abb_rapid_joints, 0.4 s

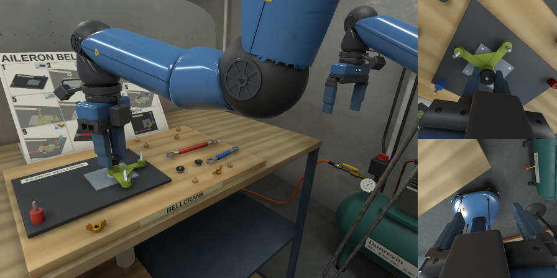R joints -3 -1 114 0 -113 4, 417 -195 132, 0 0 -100, 0 -100 0, 94. L joints 34 6 96 0 -101 -167, 406 433 75, 0 0 -100, -72 69 0, 29. Torso joints 815. Camera -108 415 308, 87 -33 -37, -35 -94 2
T_ROB_R: MoveAbsJ [-3.5,-1.0,113.8,0.0,-112.8,3.5], vmax, fine, tool0;
T_ROB_R: g_MoveTo 94.0;
T_ROB_L: MoveAbsJ [33.7,5.8,95.6,0.1,-101.3,-167.4], vmax, fine, tool0;
T_ROB_L: g_MoveTo 28.8;
Set_torso [815.3];

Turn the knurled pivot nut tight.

T_ROB_L: MoveAbsJ [33.7,5.8,95.6,0.1,-101.4,-167.3], vmax, fine, tool0;
T_ROB_L: g_MoveTo 43.8;
